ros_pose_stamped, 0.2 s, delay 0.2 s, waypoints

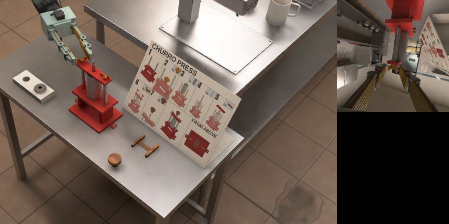R 681 -468 250, -35 -94 0, 94 -35 0, 50. Camera -234 -1518 1514, 55 38 -75, 64 -77 8
pose: {position: {x: 0.6811, y: -0.4684, z: 0.2504}, orientation: {x: 0.579, y: 0.403, z: -0.583, w: 0.403}}
gripper: {position: 0.0497}

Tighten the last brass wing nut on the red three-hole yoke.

pose: {position: {x: 0.6811, y: -0.4685, z: 0.2654}, orientation: {x: 0.581, y: 0.400, z: -0.581, w: 0.406}}
